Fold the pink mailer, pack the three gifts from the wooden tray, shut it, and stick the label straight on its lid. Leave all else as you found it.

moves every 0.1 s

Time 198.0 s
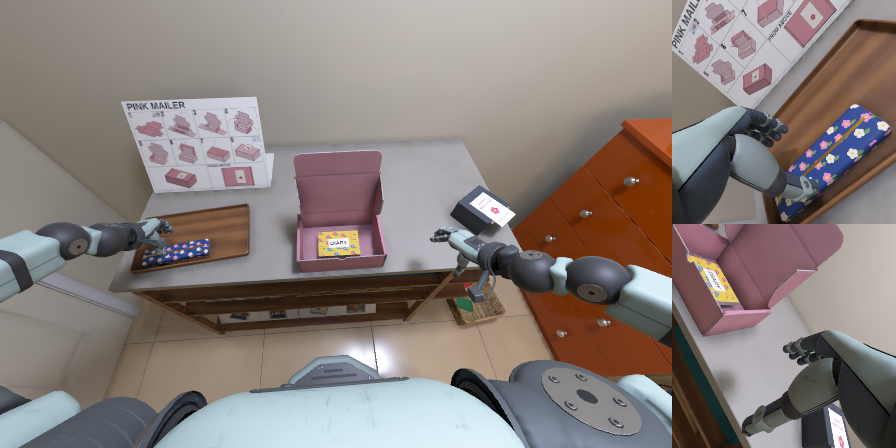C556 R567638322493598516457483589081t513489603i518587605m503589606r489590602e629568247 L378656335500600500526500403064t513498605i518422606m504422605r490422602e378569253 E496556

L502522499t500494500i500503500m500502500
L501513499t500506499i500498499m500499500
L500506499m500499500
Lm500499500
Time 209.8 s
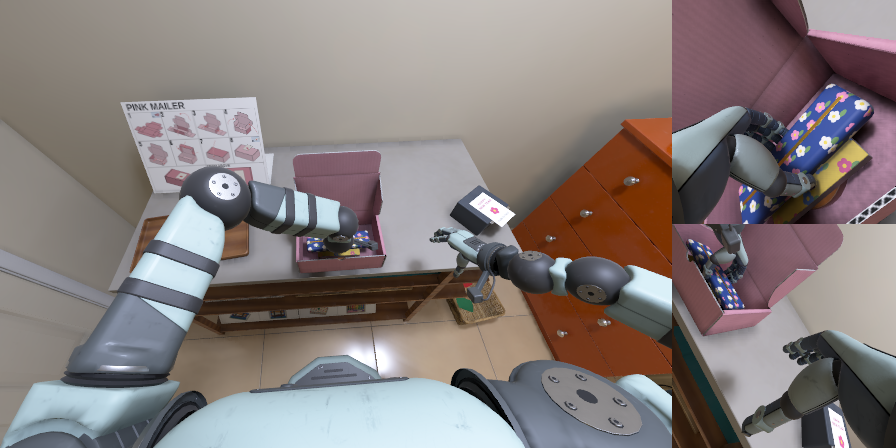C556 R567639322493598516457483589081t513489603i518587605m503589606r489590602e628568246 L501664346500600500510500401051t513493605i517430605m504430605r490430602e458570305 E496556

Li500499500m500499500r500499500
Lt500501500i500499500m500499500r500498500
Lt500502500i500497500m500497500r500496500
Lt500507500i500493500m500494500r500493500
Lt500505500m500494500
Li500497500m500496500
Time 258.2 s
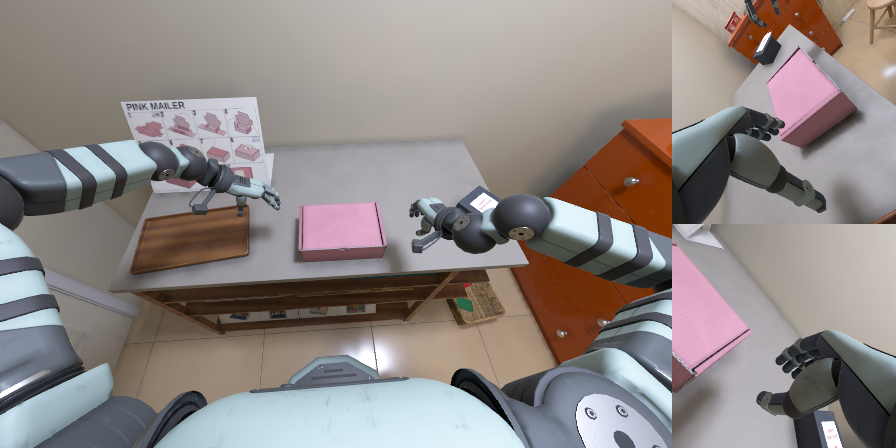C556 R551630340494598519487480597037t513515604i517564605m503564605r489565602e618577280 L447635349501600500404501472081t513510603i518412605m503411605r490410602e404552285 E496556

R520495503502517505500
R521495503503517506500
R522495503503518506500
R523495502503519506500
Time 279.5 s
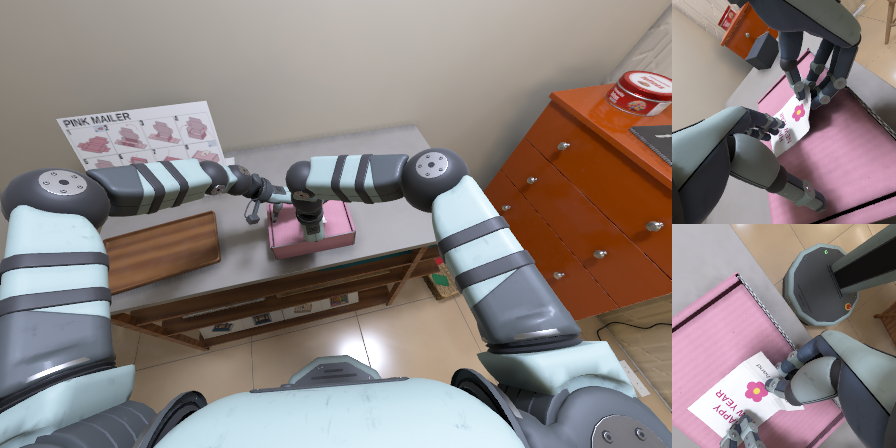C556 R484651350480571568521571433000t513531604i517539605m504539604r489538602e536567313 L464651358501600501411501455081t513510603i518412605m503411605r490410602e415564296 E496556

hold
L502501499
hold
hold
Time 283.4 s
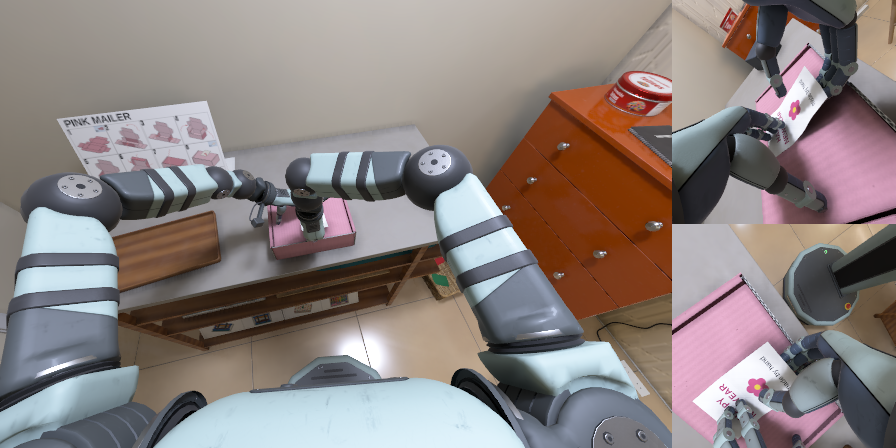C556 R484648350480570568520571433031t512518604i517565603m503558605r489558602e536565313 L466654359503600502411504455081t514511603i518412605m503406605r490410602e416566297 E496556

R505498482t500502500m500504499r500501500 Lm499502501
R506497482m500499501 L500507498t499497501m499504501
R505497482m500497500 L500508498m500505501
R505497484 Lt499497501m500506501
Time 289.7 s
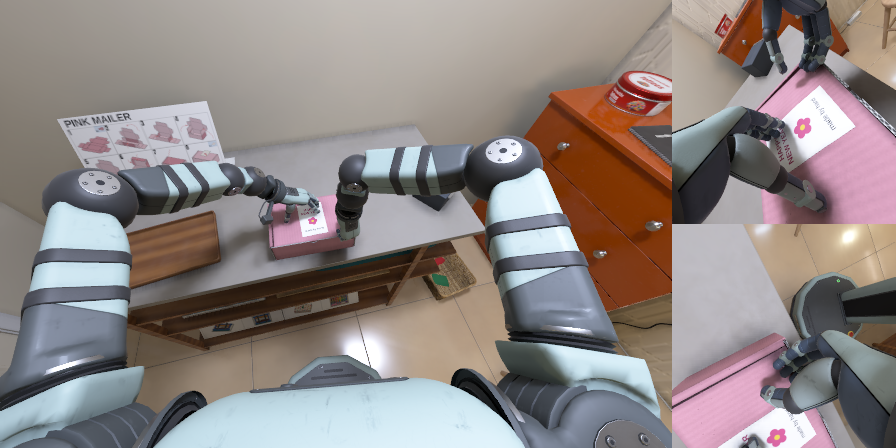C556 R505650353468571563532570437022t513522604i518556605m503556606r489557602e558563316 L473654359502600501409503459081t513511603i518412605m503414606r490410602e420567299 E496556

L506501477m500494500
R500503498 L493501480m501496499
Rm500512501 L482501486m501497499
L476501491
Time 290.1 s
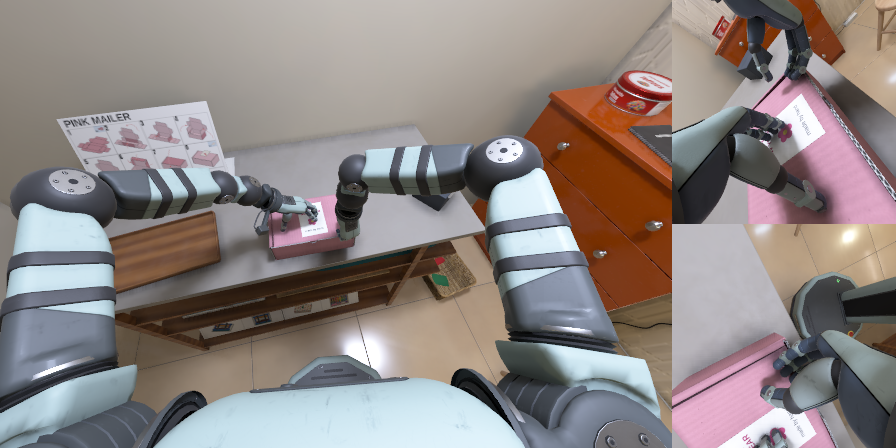C556 R505650352468571563532571437022t513522604i518556605m503557606r489557602e558563315 L469654352502600501409502459081t513511603i518412605m504408605r490410602e416564297 E496556

L475501492m500501500
R501504498 L482501487
L491501481500500501500
Rm499510502 L501502477
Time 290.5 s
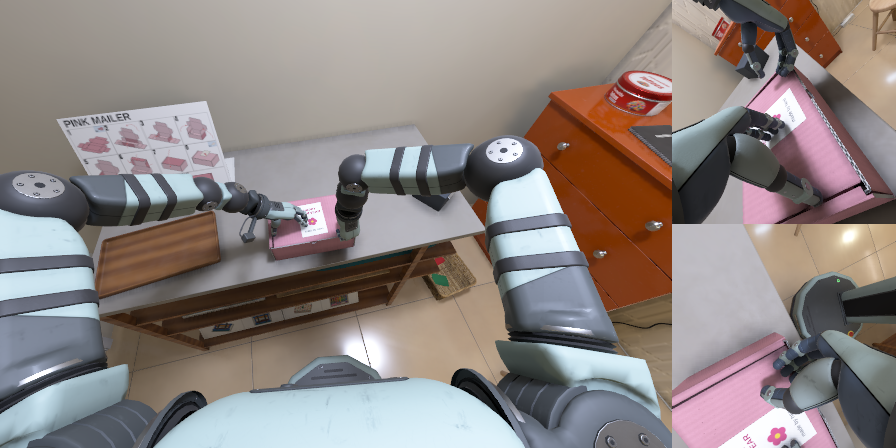C556 R505650352468571563532571437022t513522604i518556605m503557605r489557602e558563315 L464654346502600501409502459081t511506605i518412605m504409605r490410602e410562293 E496556

L508501478m500501500
L516502486t502506498
L522502496t502505498
Rm500509502 L525501502t500501500m500501501
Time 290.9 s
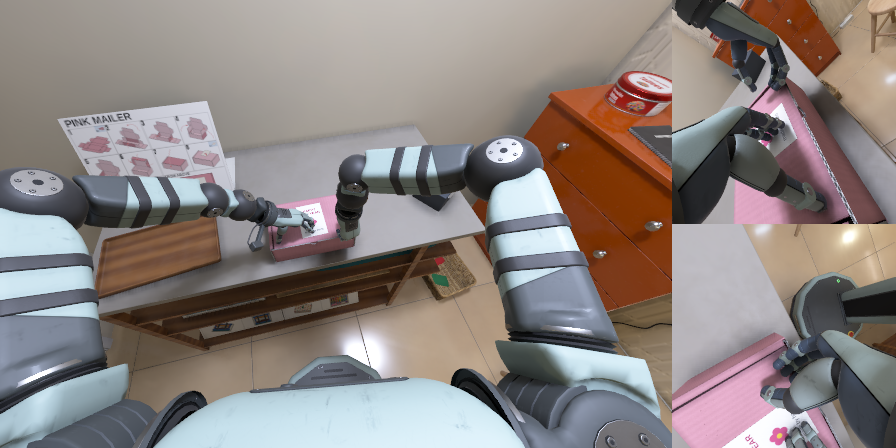C556 R505650353468571563532571437023t513522604i518556605m503558605r489557602e558563316 L470654342502600501409502459081t513511603i518412605m503410605r490410602e411561294 E496556

L524501504
L519501503
Rm500508502 L512502501
L506502500
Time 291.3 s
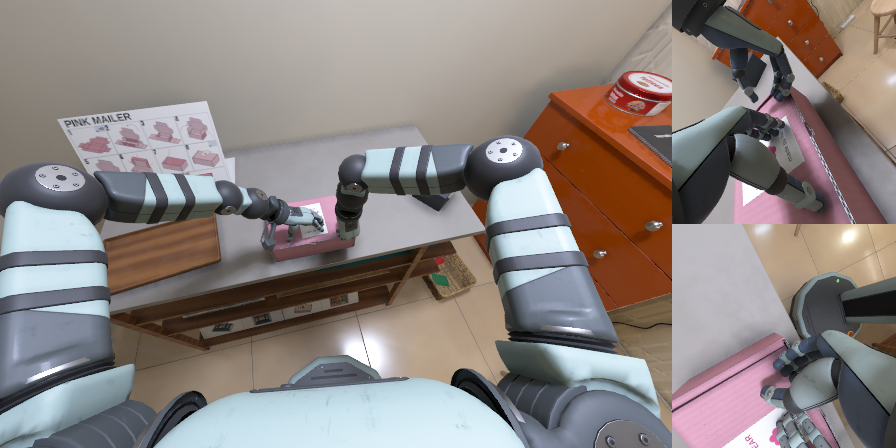C556 R505650352468571563532570437023t513522604i518556605m503558606r489557602e558563316 L476654344502600501409502459081t512511603i518412605m503412606r490410602e415561296 E496556

L503502500m501498500
Lm501497500
Rm500507501
Lm501497500
R501499498 L501496500m500497499
R502492496 L501489499
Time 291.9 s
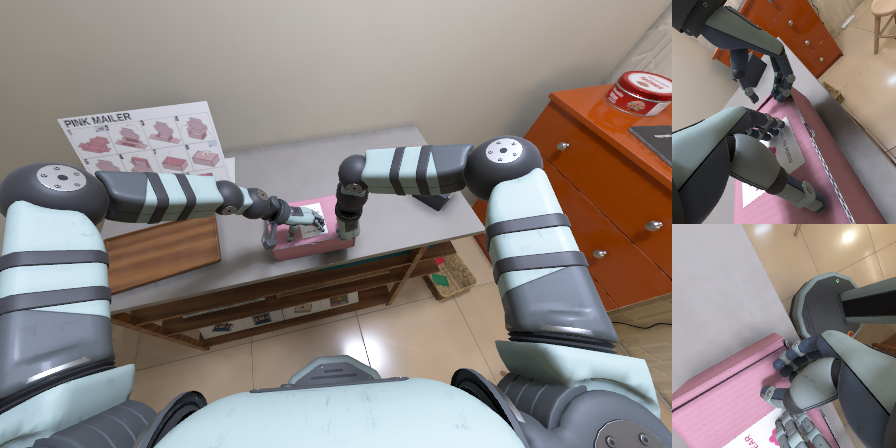C556 R505650352468571563532570437023t513522604i518556605m504558606r489557602e558563316 L477654344502600501409502459081t512511603i518412605m504410605r490410602e415561296 E496556

R507480491 L495477497m500499500
R513469484m500502500 L486468491m500501500
R519465478m500495499 L473468484
R525468475m500493499 L464476479m500501500
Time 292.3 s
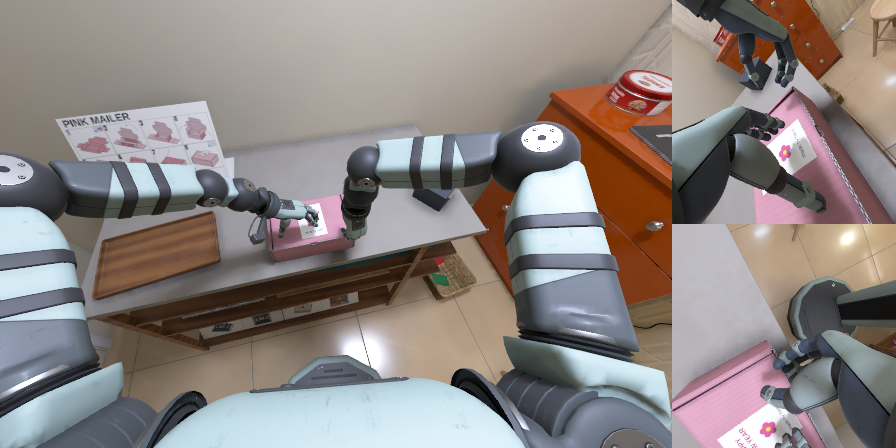C556 R509639346468571563532571437025t513522604i518556605m503563606r489557602e565556313 L471643340501600501409502459081t512511603i518412605m504410605r490410602e409552290 E496556

R526473477m500494499 L458483479
R524478480 L457486480e468493469
R518484485 L457486479e468496466
R511489489 L458486478
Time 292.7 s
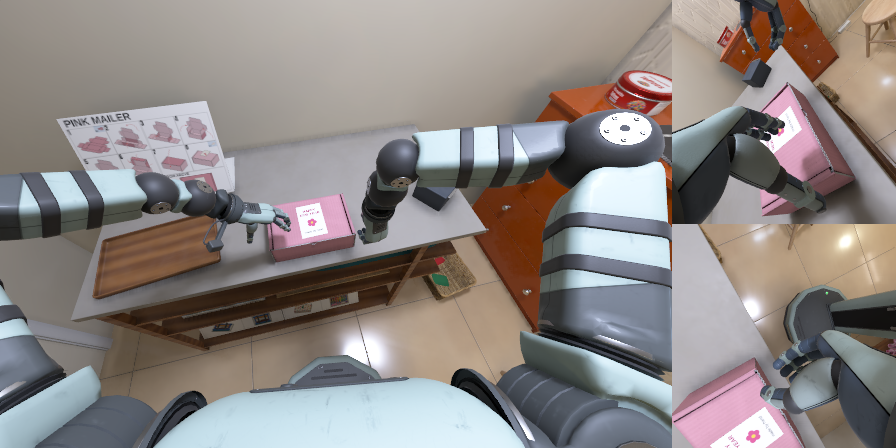C556 R519630339468570563532571437022t513522604i518556605m503557605r489557602e577549308 L456637332502600501409502459081t512511603i518412605m504410605r490410602e396548276 E496556

R506494494 L461486480
L466488482
L475491487500500501500
L484494491
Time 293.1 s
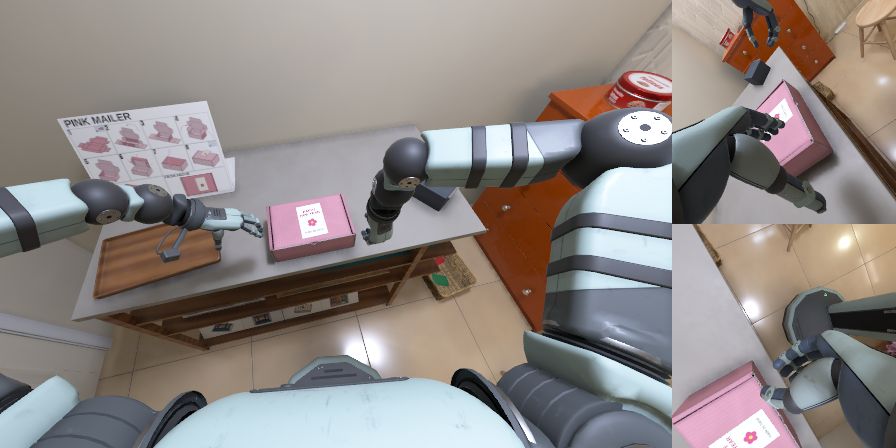C556 R521628338468571563532571437022t513522604i518556605m503557605r489557602e579548308 L440632324502600501409503459081t512511603i518412605m504410605r490410602e388547263 E496556

L492496495
hold
hold
hold
hold
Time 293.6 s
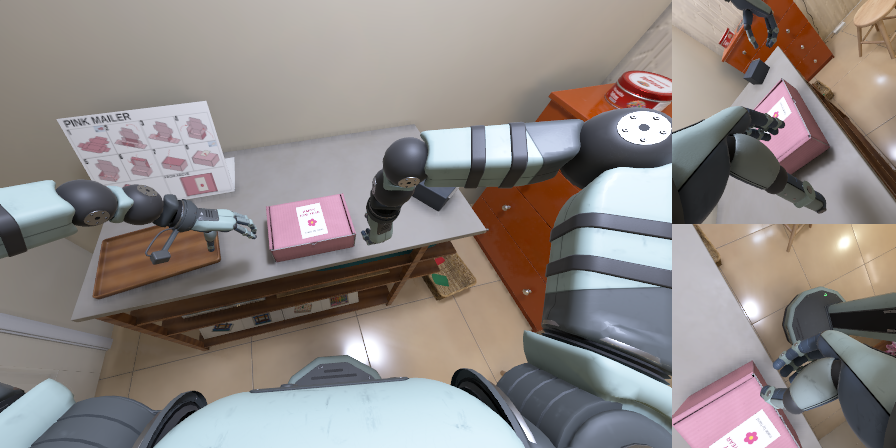C556 R521628338468571563532571437022t513522604i518556605m503557605r489557602e579548308 L438631322502600501409502459081t512511603i518412605m504410605r490410602e387547260 E496556

hold
R501499498
hold
hold
hold
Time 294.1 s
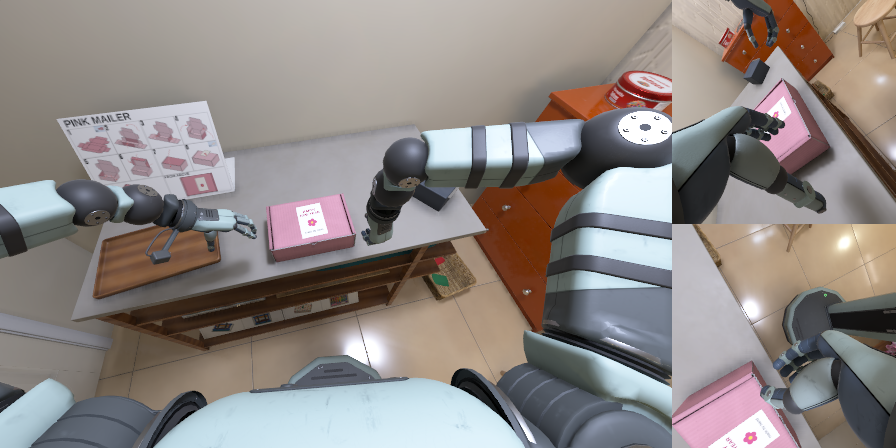C556 R521628338468571563532571437022t513522604i518556605m503557605r489557602e579548308 L438631322502600501409502459081t512511603i518412605m504410605r490410602e387547260 E496556

hold
hold
hold
hold
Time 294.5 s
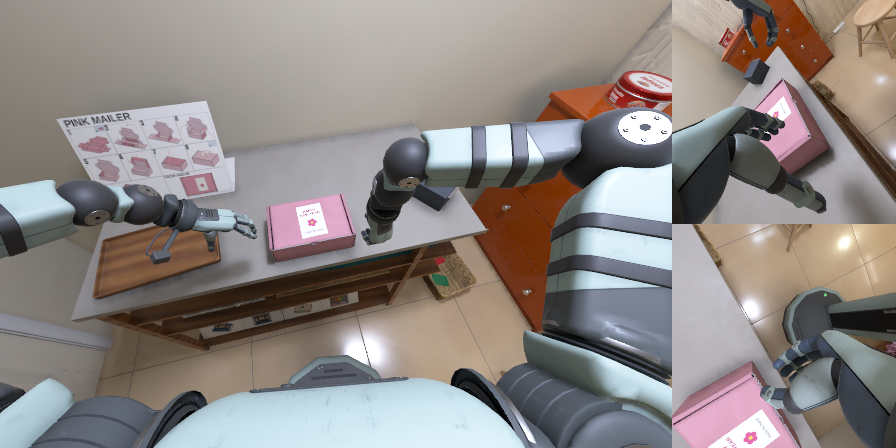C556 R521628338468571563532571437022t513522604i518556605m503557605r489557602e579548308 L438631322502600501409502459081t512511603i518412605m504410605r490410602e387547260 E496556

hold
hold
hold
hold
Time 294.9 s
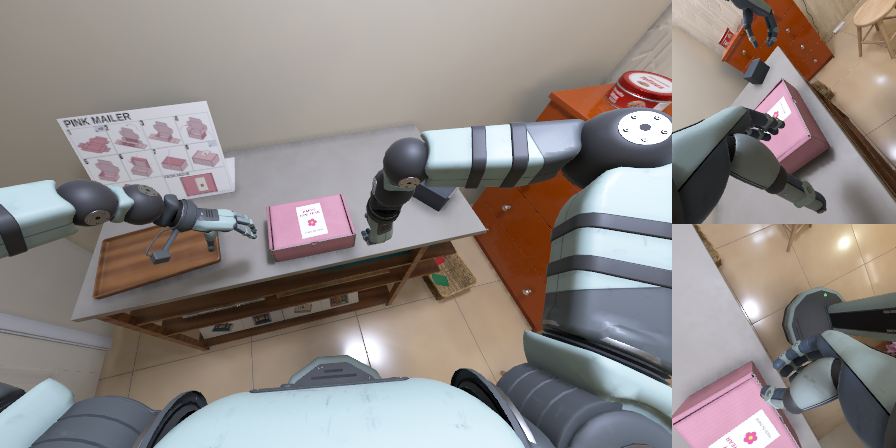C556 R521628338468571563532571437022t513522604i518556605m503557605r489557602e579548308 L438631322502600501409502459081t512511603i518412605m504410605r490410602e387547260 E496556

done
